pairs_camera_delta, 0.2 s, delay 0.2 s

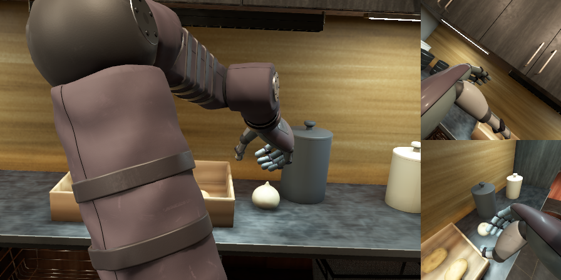R 85 33 865, -35 58 74, 90 0 43, 33, tips 15 18 140, 21 66 140, 4 66 141, -12 67 136, -27 70 121. L -395 -55 570, 64 -15 75, 70 53 -49, 114, tips 15 24 137, 21 -109 141, 4 -109 141, -13 -110 136, -28 -111 118. Camera 433, 4 -96 -28

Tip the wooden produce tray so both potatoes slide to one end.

R: position x=-30 y=+32 z=+45 rotation rx=-12.0 ry=+9.6 rz=-4.8 grip=+1 thumb thumb_x=+0 thumb_y=+0 thumb_z=+0 index index_x=+0 index_y=+1 index_z=+0 middle middle_x=+0 middle_y=+0 middle_z=+0 ring ring_x=+0 ring_y=+0 ring_z=+0 little little_x=+0 little_y=+0 little_z=+0 | L: position x=+0 y=+0 z=+0 rotation rx=+0.1 ry=+0.1 rz=+0.1
